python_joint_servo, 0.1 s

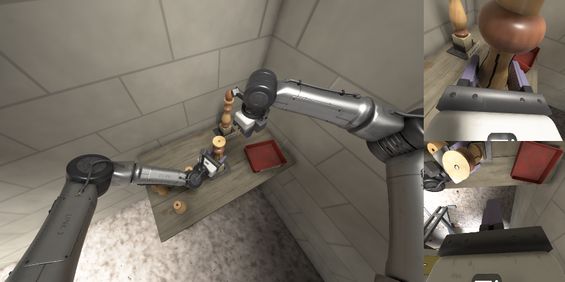R joints 95 37 -88 104 95 -94 -143, 507 -144 1093, 0 0 -100, 52 -85 0, 0. L joints 73 20 -121 97 -44 -45 -54, 528 -59 879, 67 -72 -18, -73 -68 0, 55. Torso joints 358. Base. Head -4 58. Camera 228 -5 1493, 53 -4 -85, -7 -100 0
right.servo_j([1.659, 0.639, -1.545, 1.823, 1.659, -1.633, -2.504])
right.gripper.move(0.000)
left.servo_j([1.271, 0.341, -2.105, 1.698, -0.764, -0.785, -0.947])
left.gripper.move(0.055)
torso.move(0.358)
base.move(0.000, 0.000, 0.000)
head.move(-0.070, 1.012)

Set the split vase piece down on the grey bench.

right.servo_j([1.658, 0.648, -1.544, 1.824, 1.658, -1.634, -2.513])
right.gripper.move(0.012)
left.servo_j([1.285, 0.344, -2.102, 1.714, -0.746, -0.786, -0.958])
left.gripper.move(0.045)
